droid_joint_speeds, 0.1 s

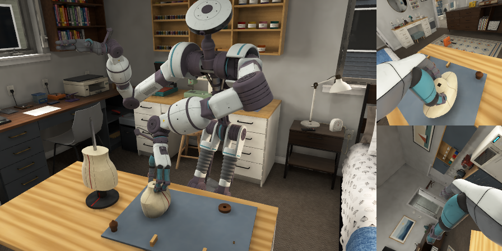R joints 31 52 27 137 -147 65 -60, 604 -449 673, 87 49 6, 49 -87 2, 119, tips 21 -14 152, 30 130 154, 6 130 155. L joints 109 32 -117 114 49 -93 164, 669 119 135, 28 -12 -95, -37 -93 0, 50, tips 21 -21 153, 30 -93 154, 6 -91 154. Torso joints 514. Camera 1344 821 754, -74 -57 -35, -60 80 -2

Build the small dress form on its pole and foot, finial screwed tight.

[0.04, 0.03, 0.03, 0.01, 0.03, 0.02, 0.02, 0.00, 0.000, 0.000, 0.000, 0.000, 0.000, 0.000, 0.000, 0.000, 0.000, 0.22, 0.06, 0.06, 0.15, 0.15, -0.08, -0.08, 0.71, 0.000, -0.012, 0.006, 0.001, 0.015, 0.006, 0.000, 0.000, 0.000, -0.011]
